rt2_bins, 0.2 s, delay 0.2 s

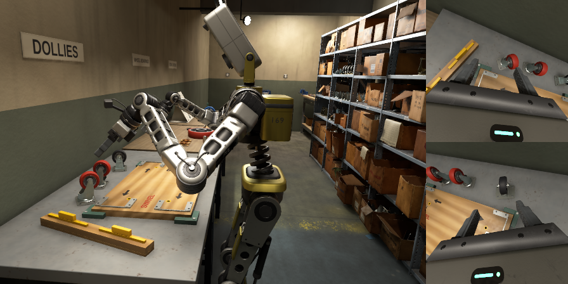R 517 -216 189, 56 38 -73, 50 -86 -6, 80. L 518 271 218, 69 3 -73, 12 -99 6, 78. Base. Camera 98 1209 470, 6 -97 -22, -100 -7 3

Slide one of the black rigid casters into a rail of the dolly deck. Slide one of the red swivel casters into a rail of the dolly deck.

0 149 136 112 116 144 117 70 144 111 111 126 147 150 74 128 128 128
